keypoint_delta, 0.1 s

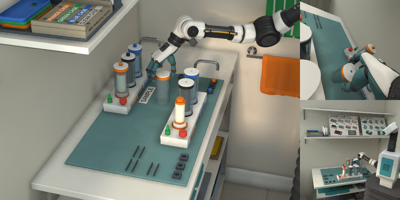R 43 944 1766, 0 100 0, -92 0 -40, 72, tips 15 3 124, 24 90 126, 6 90 126, -10 40 66, -22 39 60. Base. Camera 1889, 0 51 86, 100 1 0

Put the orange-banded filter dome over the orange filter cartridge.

R500500500480500491521500509t500512500i500490500m500488500r500500500l500500500 B500500500
